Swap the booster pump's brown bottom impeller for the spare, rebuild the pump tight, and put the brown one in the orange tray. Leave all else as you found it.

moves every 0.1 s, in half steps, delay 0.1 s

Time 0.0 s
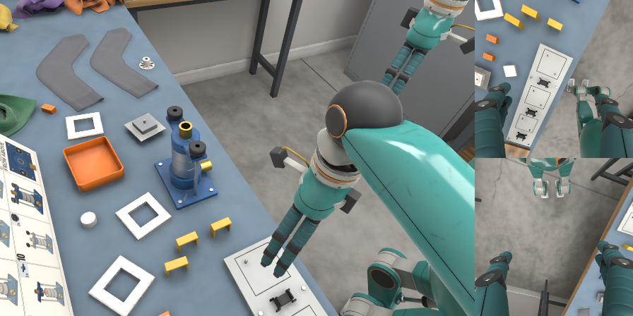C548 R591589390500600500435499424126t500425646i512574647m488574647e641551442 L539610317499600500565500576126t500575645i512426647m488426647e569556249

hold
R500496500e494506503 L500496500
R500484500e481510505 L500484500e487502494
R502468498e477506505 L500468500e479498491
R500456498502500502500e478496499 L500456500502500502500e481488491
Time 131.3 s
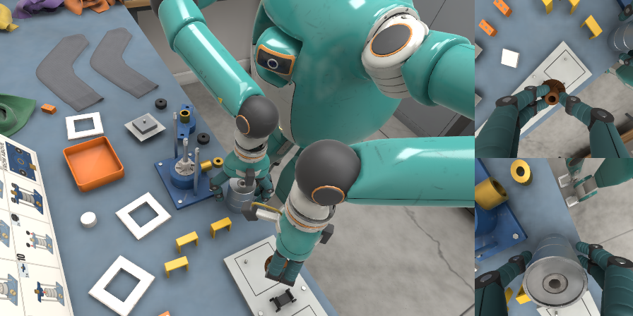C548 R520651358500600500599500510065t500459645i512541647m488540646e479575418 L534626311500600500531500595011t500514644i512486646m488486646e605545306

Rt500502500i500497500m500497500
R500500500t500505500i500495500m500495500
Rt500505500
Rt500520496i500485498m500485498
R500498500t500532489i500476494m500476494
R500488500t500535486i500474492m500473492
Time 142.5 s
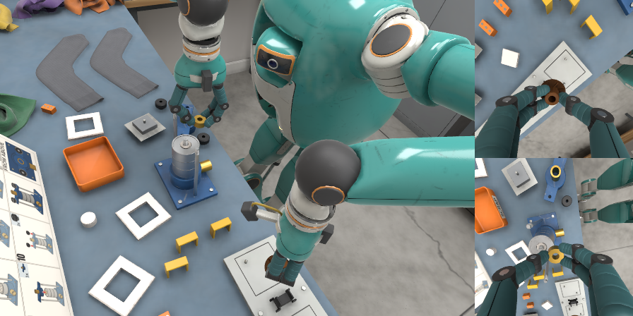C548 R494611376500600501593500536014t500485644i512515646m488516646e458553441 L534626311500600500531500595011t500514644i512486646m488486646e605545306

R480478485500464500500
R482486485498464502500
R486498488498464502500
R491508493500464500500
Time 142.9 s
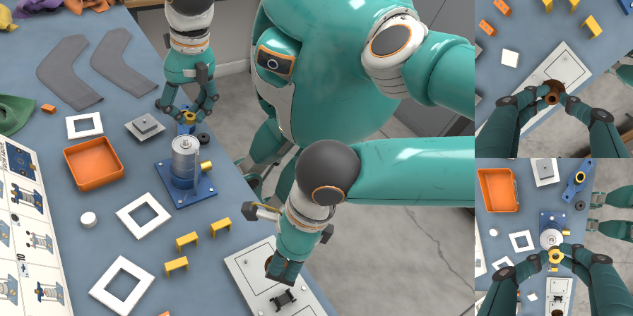C548 R489607372500600500580500560014t500485644i512515646m488516646e458551440 L534626311500600500531500595011t500514644i512486646m488486646e605545306

R495520495500472500500
R496530497500482500500
R498536500
R500536500
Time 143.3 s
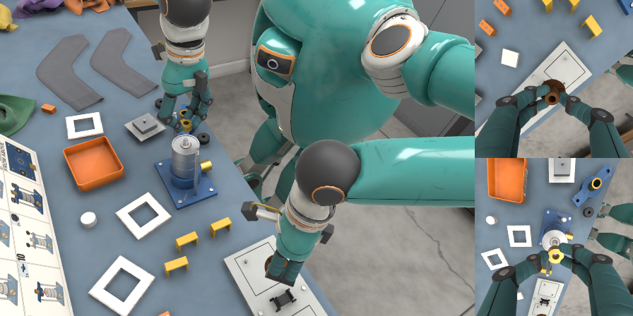C548 R488612371500600500567500574014t500485644i512515646m488516646e458555440 L534626311500600500531500595011t500514644i512486646m488486646e605545306

R500524500
R502512500
hold
hold
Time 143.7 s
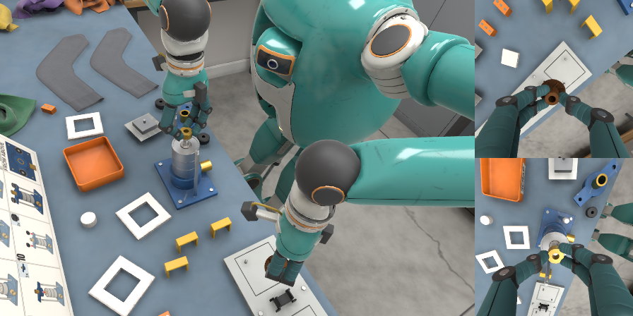C548 R488617371500600500567500574014t500485644i512515646m488516646e458558440 L534626311500600500531500595011t500514644i512486646m488486646e605545306

hold
R498508500e500498502
R498518500e500502502
R498522500
R500522502
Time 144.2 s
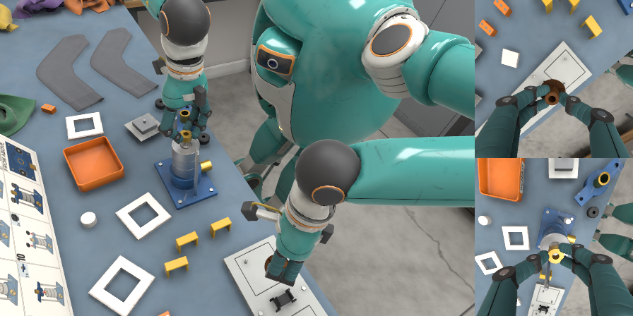C548 R488619371500600500567500574014t500485644i512515646m488516646e458558440 L534626311500600500531500595011t500514644i512486646m488486646e605545306

R500514500
R500506500
R500502500
hold
hold
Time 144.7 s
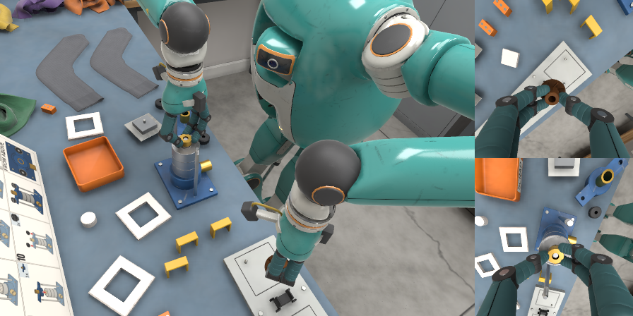C548 R488622371500600500568500574014t500485644i512515646m488516646e458560439 L534626311500600500531500595011t500514644i512486646m488486646e605545306

R500502502500544500500t500528485m500474487
R500502502500588500500
R500502502500604502500e500492502
R500502502500606502500
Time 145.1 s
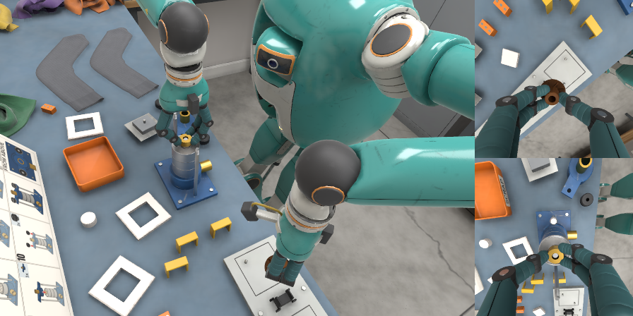C548 R488622372500600500592500540014t500484644i512515645m488515646e457560440 L534626311500600500531500595011t500514644i512486646m488486646e605546306

R500502502500608500500
R499502504500608500500e500490502
R502502502500606500500
R502502502500606502500
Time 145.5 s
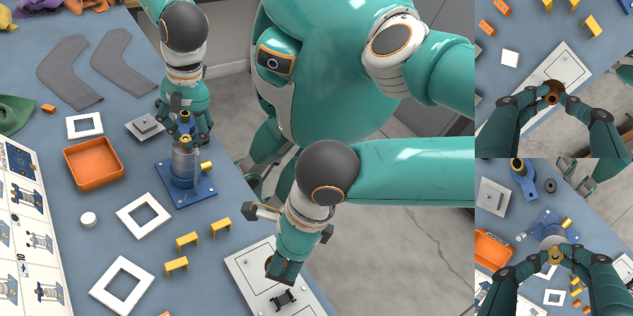C548 R488622372500600500592500462014t500484644i512515645m488515646e457558440 L534626311500600500531500595011t500514644i512486646m488486646e605546306

R502502502500606500500
R502502502502606500500e502488498
R504502501502606500500
R504502501502606500500
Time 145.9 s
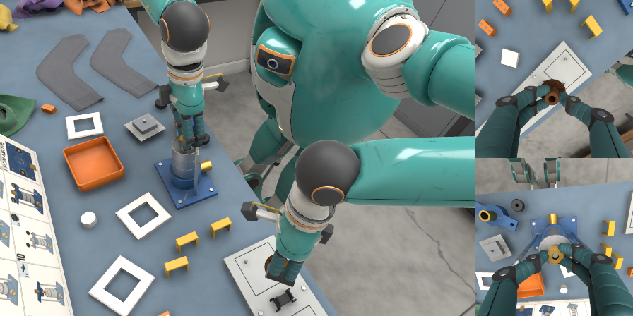C548 R488622372500600500537500407014t500484644i512514645m488515646e457556440 L534626311500600500531500595011t500514644i512486646m488486646e605546306

R504502501500606500500e504488499
R504502501500606500500
R502502498500608500500
R502502498502606500500
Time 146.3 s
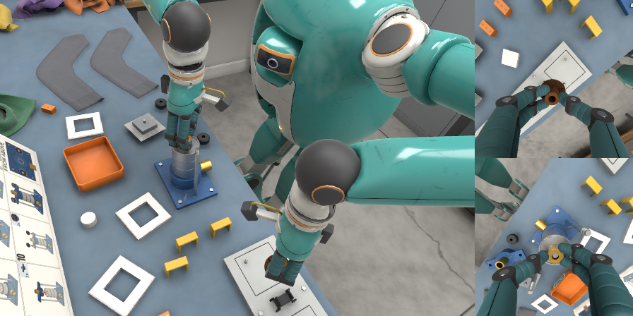C548 R489622372500600499459500409014t500484644i512514645m488515646e458554440 L534626311500600500531500595011t500514644i512486646m488486646e605545306

R502502498502606500500e507484495
R502502498500606500500
R502502498500606500500
R500502498500606500500
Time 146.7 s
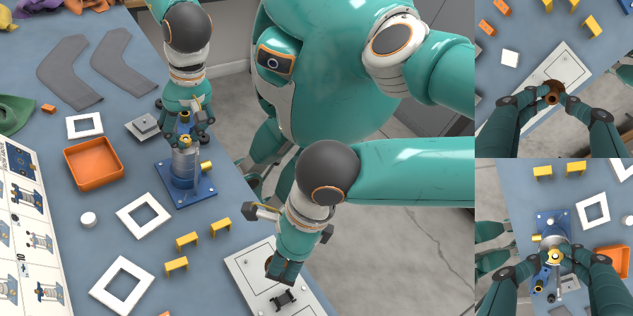C548 R489622372500600499406500466014t500484644i512514645m488515646e459551439 L534626311500600500531500595011t500514644i512486646m488486646e605545306

R500502498500606500500e507484495
R500502498500606500500t500522490i500482493m500481492
R498502498500606500500t500508497i500494498m500493498
R498502498500592500500t500499500i500501500m500501500e507486495
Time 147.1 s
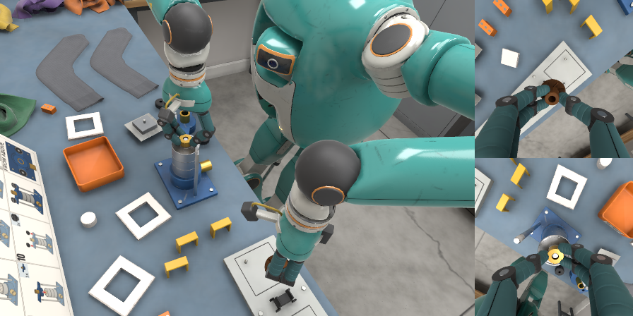C548 R489622371500600499410500544014t500484644i512515646m488515646e460548439 L534626311500600500531500595011t500514644i512486646m488486646e605546306

R500504498500514500500t500498500i500502500m500502500
R502502500500434498500t500497500i500503500m500503500
R502502500500396498500e496516501
R500500502500388500500
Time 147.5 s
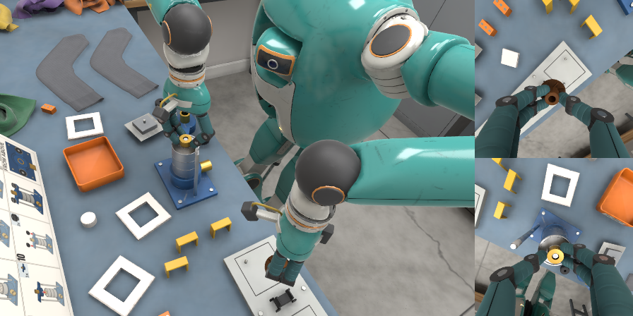C548 R489623371500600500408500538021t500481645i512518646m488519646e460548439 L534626311500600500531500595011t500514644i512486646m488486646e605546306

R502498502500388500500t500500499
R502502502500390500500t500499500i500501500m500501500
R500498502500388500500i500501500e495510503
R498498502500390500500i500501500
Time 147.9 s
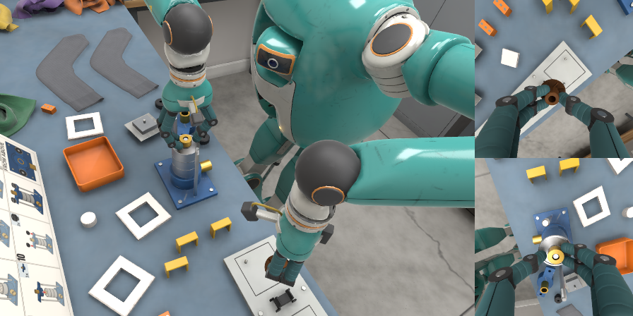C548 R489622372500600500410500457023t500480644i512519646m488520646e459552439 L534626311500600500531500595011t500514644i512486646m488486646e605546306

R498498502500390498500
R498500502500388498500i500501500m500501500e496510501
R498500500500390500500t500498500i500502500
R498500500500390500500t500498501
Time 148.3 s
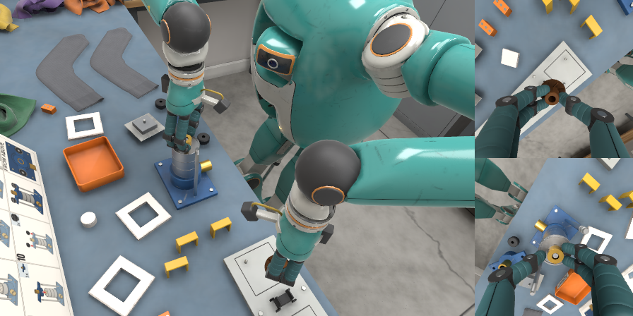C548 R489622372500600500472500404024t500479645i512520646m488520646e458554440 L534626311500600500531500595011t500514644i512486646m488486646e605545306

R500500500500388500500i500501501e498510502
R498500500500388500500
R498500498500390500500
R498500500500390498500m500501500e498508500
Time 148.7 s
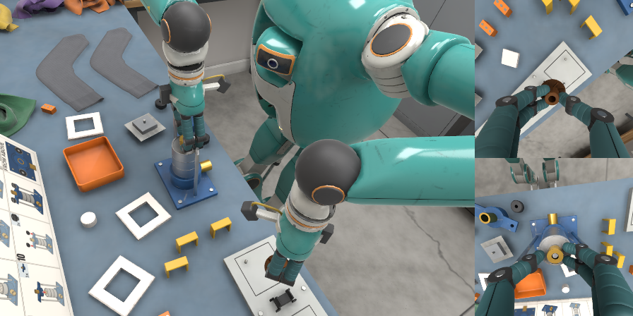C548 R488622372500600500553500415027t500477645i512521647m488521646e458556440 L534626311500600500531500595011t500514644i512486646m488486646e605545306

R498500500500390498500
R498500498500390500500
R500500498500390500500e502504498
R500498498500388500500
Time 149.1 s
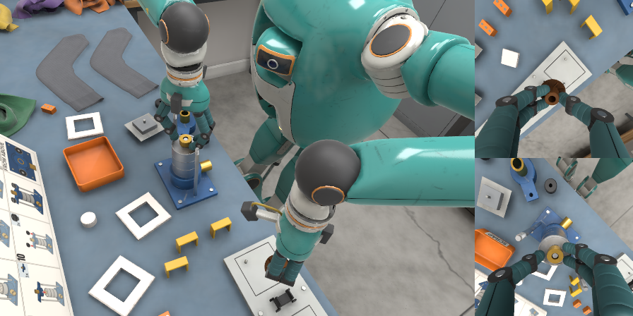C548 R488622372500600500598500481027t500477646i512521647m488522646e457559440 L534626311500600500531500595011t500514644i512486646m488486646e605545306

R500500498500388500500
R500502498500390500500
R500500498500390500500e500502500
R502498498500388500500
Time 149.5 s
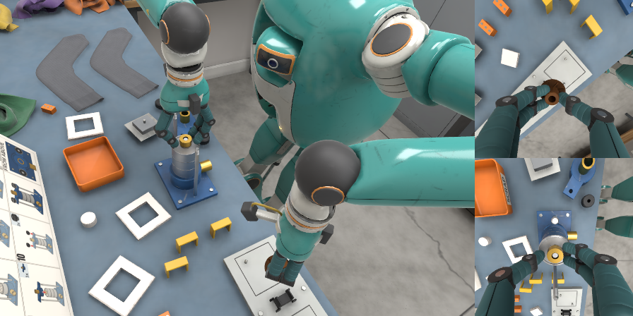C548 R488622371500600500580500560027t500477646i512521647m488522646e458560439 L534626311500600500531500595011t500514644i512486646m488486646e605546306

R502498500500390500500
R502500500500390498500t500504500i500495500m500497500e498504500
R502500500500388498500t500505500i500494500m500496500
R502500500500396500500t500505500i500494500
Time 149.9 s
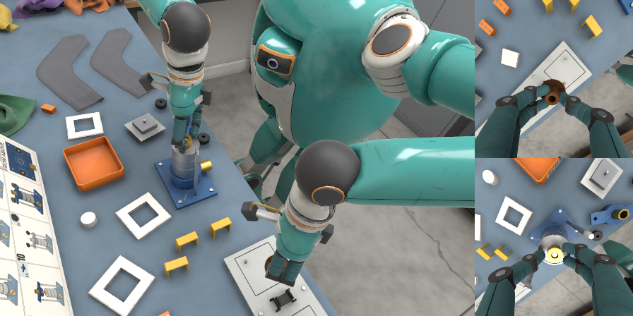C548 R489622371500600500509500600024t500479646i512520647m488521646e458561439 L534626311500600500531500595011t500514644i512486646m488486646e605546306

R502500500498436500500t500504500m500496500
R502500500500478500500t500501499i500498499m500499500
R500500500t500511496i500490496m500493498
Rt500520491i500483493m500487495
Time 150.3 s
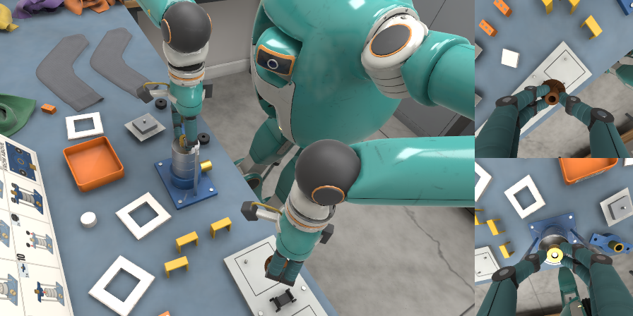C548 R489622371500600500469500595019t500481646i512517647m488517646e457562439 L534626311500600500531500595011t500514644i512486646m488486646e605545306

R500500500500508500500t500515494i500487495m500490496
R500500500500546500500t500517493i500485494m500489496e500492502
R498500500500588500500t500519491i500484493m500488495
R498500500500608500500t500518492
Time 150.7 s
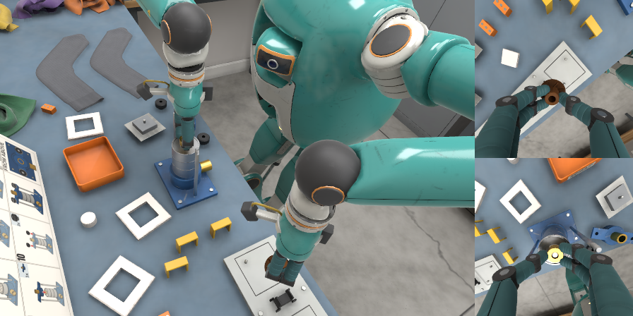C548 R489622371500600500493500600016t500483645i512516647m488516646e458561439 L534626311500600500531500595011t500514644i512486646m488486646e605545306

R498500500500610500500i500484494
R500498500500610502500m500489496e502490500
R500498500500610502500
R500500500500612500500
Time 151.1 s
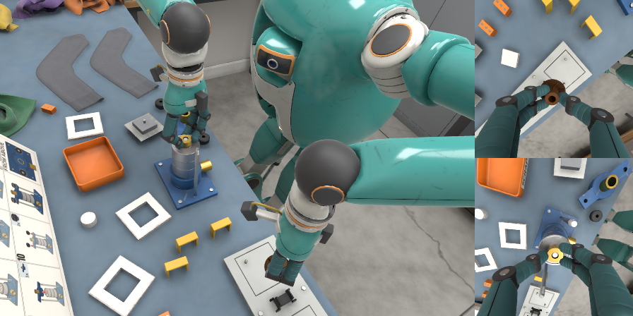C548 R488622371499600500569500573015t500483645i512516647m488515646e458560439 L534626311500600500531500595011t500514644i512486646m488486646e605545306

R500500500500612500500e500492502
R500500500500612500500t500519491i500483493m500488495
R500500500500612500500t500518492i500484494m500489496
R500500500500610500500t500520491i500482493m500487495e500490502
